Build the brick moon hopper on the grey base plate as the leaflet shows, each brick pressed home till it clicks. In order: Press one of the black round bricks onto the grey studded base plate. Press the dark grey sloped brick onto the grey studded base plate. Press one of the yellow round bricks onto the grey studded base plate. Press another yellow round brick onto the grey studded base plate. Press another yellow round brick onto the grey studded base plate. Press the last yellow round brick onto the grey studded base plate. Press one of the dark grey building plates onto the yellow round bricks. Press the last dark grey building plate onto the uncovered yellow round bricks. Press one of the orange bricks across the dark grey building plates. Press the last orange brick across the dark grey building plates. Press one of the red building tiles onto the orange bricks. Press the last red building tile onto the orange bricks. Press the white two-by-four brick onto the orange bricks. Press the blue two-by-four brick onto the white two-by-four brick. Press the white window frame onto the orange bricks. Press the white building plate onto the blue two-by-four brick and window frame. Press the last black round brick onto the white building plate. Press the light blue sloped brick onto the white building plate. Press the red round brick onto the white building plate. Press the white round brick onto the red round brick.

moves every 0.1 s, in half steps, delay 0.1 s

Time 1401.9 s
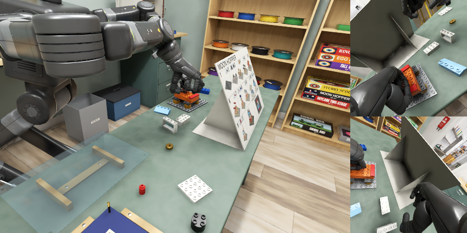C529 R515570413501600499598500517024t517519606i516574608m506543574r490540566l478539559e458520333 L513592470501600499419501559000t518456601i519444604m506456570r490460562l479461556e459515550

Li502514493m500500497r500500497l500500498
Lt502488494m500500497l500500498
L491508502m500500497r500499497l500499498
L491490502t502489494m500500497l500499498e496486501
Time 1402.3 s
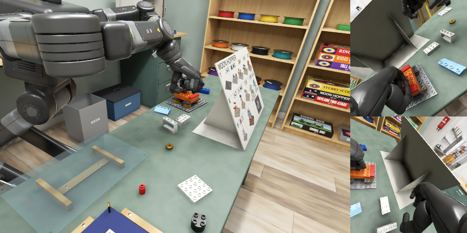C529 R515570413501600499598499518024t517519606i516574608m506543574r490540566l478539559e458520333 L513592470501600499419501559000t518455602i520445605m507456566r490460559l479460554e459515550

L497482505t501491495i501512495m500499498
L506484511t500502503i499499502m500500510r500501509l500502507
L506496513t499501503i499503502
L502506509t500498500i499503499m500500508r500500506
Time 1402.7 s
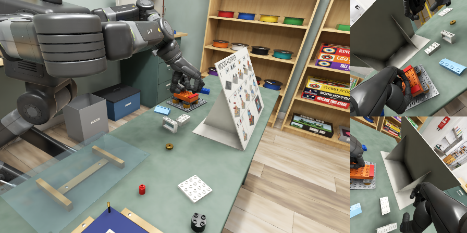C529 R515570413501600499598500518024t517519606i516574608m506543574r490540566l478539559e458520333 L513590472500600500419500559000t518456604i520446607m507456566r490460559l478460553e458512550

L500510502t502489494i502511493m500500499r500499499l501499499
L496512499t503482487i504517487m500500497r500500497
L496510497t503482487m500500497r500500497l501499497
Lt503483488m500500497r500500497l501500498
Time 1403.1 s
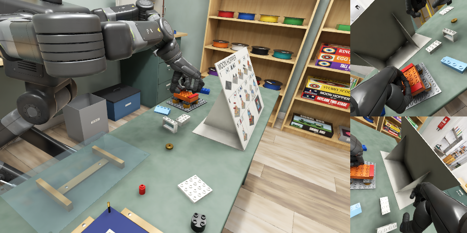C529 R515570413501600499598499518024t517519606i516574608m506543574r490540566l478539559e458520333 L514591474500600500419500559000t518456605i519447607m507457572r490460563l479461557e457513551

Lt502488492i503512492m500500497r500500497l500500498
L496502497t502493495i502507495m500500497r500500497l500500498
R498502502 L496500497t501498498i501503498m500500497r500500497l500500498
R496502507 L496496497t500502500i500499500m500500497
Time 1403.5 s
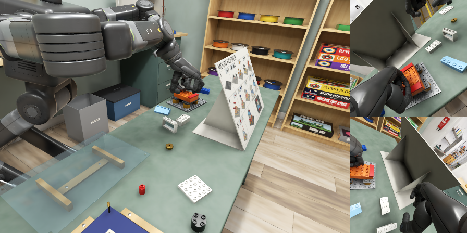C529 R515570413501600499598499518024t517519606i516574608m506543574r490540566l478539559e458520333 L514591474500600500419500559000t518456605i520447607m507456568r490460560l479460554e457513551

R498506520 L496492497t500503500i499498500m500500499
R499514536 L496490497t500508500i499494500m500500503r500500502l500500502
R500536543 L496488497t500511501i499491500m499500506r499499505l500501503
R499562538 L498486500i499493501m499500507r500500505
